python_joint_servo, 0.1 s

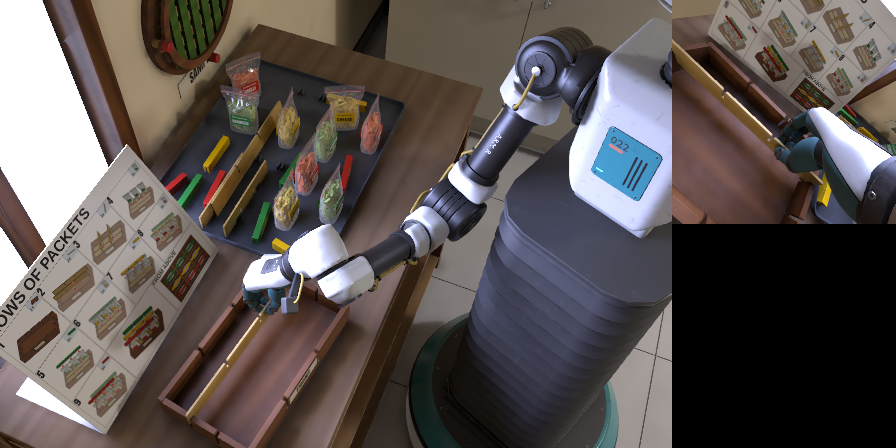R joints 20 8 91 -21 -89 59, 506 -357 872, 3 7 -100, 47 -88 -5, 0, tips 18 43 123, 22 59 123, 5 55 120, -10 40 66, -22 39 60. Torso joints 381. Base. Camera 870 185 2044, -41 -41 -82, -71 70 0
arm.servo_j([0.349, 0.135, 1.580, -0.358, -1.551, 1.022])
arm.gripper.move(0.000)
arm.move_thumb(0.018, 0.043, 0.123)
arm.move_index(0.022, 0.059, 0.123)
arm.move_middle(0.005, 0.055, 0.120)
arm.move_ring(-0.010, 0.040, 0.066)
arm.move_little(-0.022, 0.039, 0.060)
torso.move(0.381)
base.move(0.000, 0.000, 0.000)

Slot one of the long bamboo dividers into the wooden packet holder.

arm.servo_j([0.330, 0.130, 1.547, -0.364, -1.503, 1.044])
arm.move_thumb(0.018, 0.062, 0.114)
arm.move_index(0.021, 0.051, 0.120)
arm.move_middle(0.004, 0.048, 0.117)
arm.move_ring(-0.010, 0.040, 0.067)
arm.move_little(-0.021, 0.039, 0.059)
